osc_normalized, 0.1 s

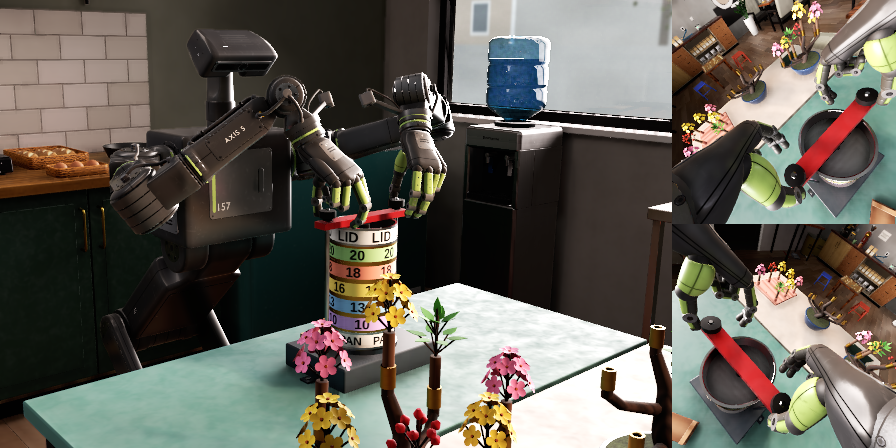R 507 -67 301, -19 13 -97, 93 33 -14, 59, tips 10 7 124, 23 81 125, 6 82 125, -10 40 66, -22 39 60. L 511 90 300, -19 -12 -97, -94 31 14, 58, tips 19 -8 124, 24 -81 125, 6 -81 125, -10 -41 66, -22 -39 60. Base. Camera 1532 -945 587, -74 63 -22, 65 76 1

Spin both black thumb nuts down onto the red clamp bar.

[0.031, 0.031, 0.005, 0.000, 0.000, 0.000, 0.05, 0.000, 0.000, 0.000, 0.000, 0.000, 0.000, 0.000, 0.000, 0.000, 0.000, 0.000, 0.000, 0.000, 0.000, 0.000, 0.042, 0.005, -0.001, 0.000, 0.000, 0.000, 0.09, -0.006, -0.004, -0.002, 0.000, 0.000, 0.000, 0.000, 0.000, 0.000, 0.000, 0.000, 0.000, 0.000, 0.000, 0.000, 0.000, 0.000, 0.000]
